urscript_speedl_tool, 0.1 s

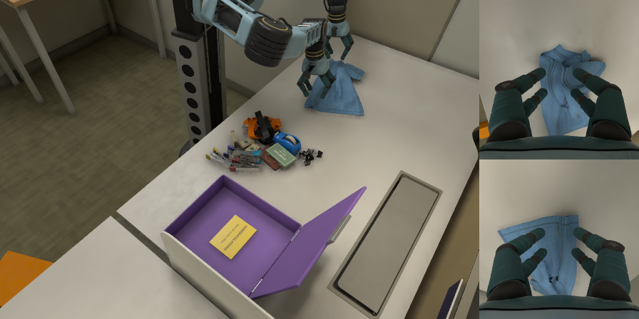R 263 752 937, 18 98 -9, -87 20 44, 40, tips 18 -28 131, 19 28 131, -19 28 131, -19 -28 131. L 375 751 1163, 18 98 -9, 88 -20 -44, 39, tips 19 28 131, 19 -27 131, -19 -27 131, -19 27 131. Base. Camera 1563, 0 77 64, 100 0 0

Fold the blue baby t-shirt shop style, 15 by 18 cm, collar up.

speedl(in_tool([-0.007, -0.033, -0.042, 0.00, 0.00, 0.00]), a=5) # right
rq_move(163) # right
set_thumb([0.000, 0.000, 0.000]) # right
set_index([0.000, 0.000, 0.000]) # right
set_middle([0.000, 0.000, 0.000]) # right
set_ring([0.000, 0.000, 0.000]) # right
speedl(in_tool([-0.016, 0.033, -0.041, 0.00, 0.00, 0.00]), a=5) # left
rq_move(163) # left
set_thumb([0.000, 0.000, 0.000]) # left
set_index([0.000, 0.000, 0.000]) # left
set_middle([0.000, 0.000, 0.000]) # left
set_ring([0.000, 0.000, 0.000]) # left
set_base([0.000, 0.000, 0.00])
